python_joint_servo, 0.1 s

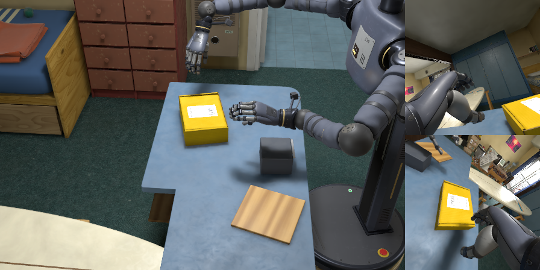R joints 80 47 -79 64 110 -64 -50, 650 -290 180, 0 0 -100, 51 86 0, 70, tips 15 4 125, 21 89 126, 4 89 125, -13 90 121, -27 91 109. L joints 73 43 -113 118 -41 -74 133, 569 86 193, 77 -36 -52, -59 -11 -80, 69, tips 15 -4 125, 21 -89 126, 4 -89 126, -13 -90 122, -27 -91 108. Torso joints 750. Base. Camera 879 1428 1236, -10 -77 -63, -99 15 -2
right.servo_j([1.390, 0.822, -1.385, 1.113, 1.915, -1.109, -0.872])
right.gripper.move(0.070)
right.move_thumb(0.015, 0.004, 0.125)
right.move_index(0.021, 0.089, 0.126)
right.move_middle(0.004, 0.089, 0.125)
right.move_ring(-0.013, 0.090, 0.121)
right.move_little(-0.027, 0.091, 0.109)
left.servo_j([1.280, 0.743, -1.981, 2.052, -0.707, -1.295, 2.318])
left.gripper.move(0.069)
left.move_thumb(0.015, -0.004, 0.125)
left.move_index(0.021, -0.089, 0.126)
left.move_middle(0.004, -0.089, 0.126)
left.move_ring(-0.013, -0.090, 0.122)
left.move_little(-0.027, -0.091, 0.108)
torso.move(0.750)
base.move(0.000, 0.000, 0.000)

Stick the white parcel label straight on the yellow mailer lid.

right.servo_j([1.389, 0.824, -1.386, 1.119, 1.913, -1.107, -0.868])
right.move_index(0.021, 0.090, 0.126)
right.move_little(-0.027, 0.092, 0.109)
left.servo_j([1.279, 0.741, -1.979, 2.057, -0.705, -1.300, 2.312])
left.move_thumb(0.015, -0.005, 0.125)
left.move_little(-0.028, -0.091, 0.108)
